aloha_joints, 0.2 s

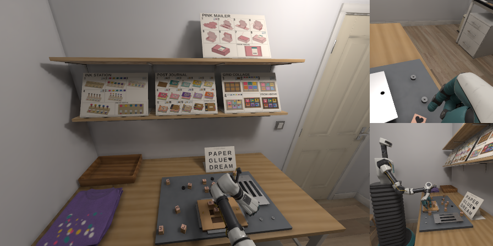R joints 24 15 70 -28 -108 140, 429 -483 89, 23 -33 -91, -82 -57 0, 17, tips 15 24 125, 15 69 125, 7 43 74, -10 40 66, -22 39 59. Torso joints 456. Base. Camera 82 -29 757, 90 -24 -37, -26 -96 0
[0.411, 0.258, 1.230, -0.496, -1.892, 2.442, 0.18, 0.015, 0.024, 0.125, 0.015, 0.069, 0.125, 0.007, 0.043, 0.074, -0.010, 0.040, 0.066, -0.022, 0.039, 0.059, 0.456, 0.000, 0.000, 0.000]

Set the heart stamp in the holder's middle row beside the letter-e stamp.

[0.413, 0.258, 1.225, -0.498, -1.886, 2.441, 0.17, 0.015, 0.024, 0.125, 0.015, 0.069, 0.125, 0.007, 0.043, 0.074, -0.010, 0.040, 0.066, -0.021, 0.039, 0.059, 0.456, 0.000, 0.000, 0.000]
